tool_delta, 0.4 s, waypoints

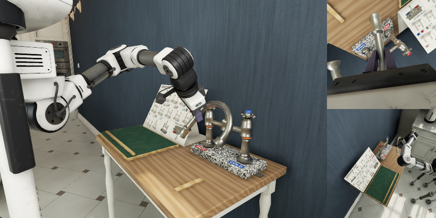R 111 157 643, 33 76 56, -38 -43 82, 19. Base. Camera 372, 0 20 98, 100 1 0

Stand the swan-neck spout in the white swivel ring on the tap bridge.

R468521495534473532481
